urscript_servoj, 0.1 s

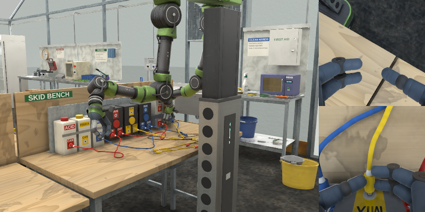R joints 7 9 67 -42 -67 -86, 519 -341 44, 10 0 -100, -9 100 0, 6, tips 0 -16 126, 12 7 130, -12 9 130. L joints 75 -1 105 -35 -80 -146, 95 621 204, -23 -11 -97, -42 91 0, 27, tips 0 23 130, 12 -22 131, -12 -21 131. Torso joints 830. Base. Camera -921 1419 546, 65 -74 -16, -75 -66 0
servoj([0.1244, 0.1491, 1.1721, -0.7325, -1.1715, -1.5024]) # right
rq_move(242) # right
set_thumb([0.000, -0.016, 0.126]) # right
set_index([0.012, 0.007, 0.130]) # right
set_middle([-0.012, 0.009, 0.130]) # right
servoj([1.3044, -0.0165, 1.8242, -0.6127, -1.3909, -2.5561]) # left
rq_move(200) # left
set_thumb([0.000, 0.023, 0.130]) # left
set_index([0.012, -0.022, 0.131]) # left
set_middle([-0.012, -0.021, 0.131]) # left
set_torso([0.830])
set_base([0.000, 0.000, 0.0000])

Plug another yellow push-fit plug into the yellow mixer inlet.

servoj([0.1199, 0.2031, 1.1056, -0.7373, -1.1565, -1.4856]) # right
rq_move(255) # right
set_thumb([0.000, -0.004, 0.120]) # right
set_index([0.012, -0.004, 0.123]) # right
set_middle([-0.012, -0.003, 0.124]) # right
servoj([1.2976, -0.0150, 1.8216, -0.6172, -1.3937, -2.5508]) # left
set_index([0.012, -0.022, 0.130]) # left
set_base([0.000, 0.000, -0.0003])
